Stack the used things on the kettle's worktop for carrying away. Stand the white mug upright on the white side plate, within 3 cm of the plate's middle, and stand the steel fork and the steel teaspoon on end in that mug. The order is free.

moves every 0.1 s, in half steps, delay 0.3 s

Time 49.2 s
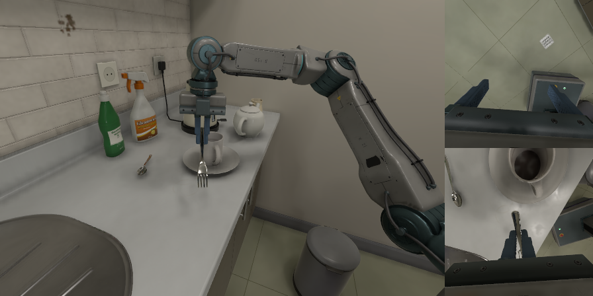C528 R490563381498600501600502509009e579520401 L588624153500600500460500592110e658511155

R511416627569496507500
R512434617567496507500
R512456599558496508500
R510476570541496504500
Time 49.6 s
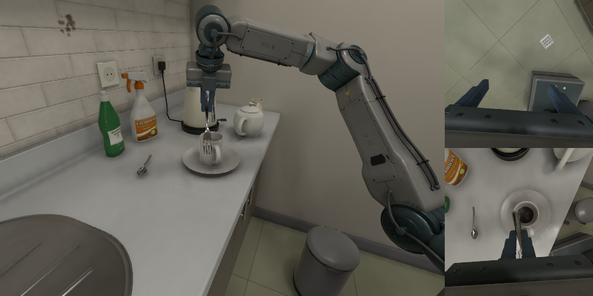C528 R492548403494592538599501512009e582517399 L588624153500600500460500592110e658511155

R505490537523498502500
R502496513510500501500
hold
hold
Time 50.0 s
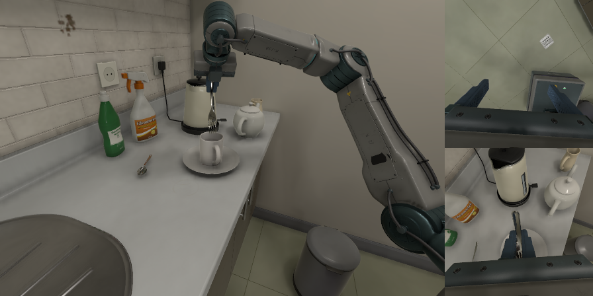C528 R494541418490577563599501514009e585520403 L588624153500600500460500592110e658511155

R504500499
R504516499501500502500
R503538498502500503500
R501562497
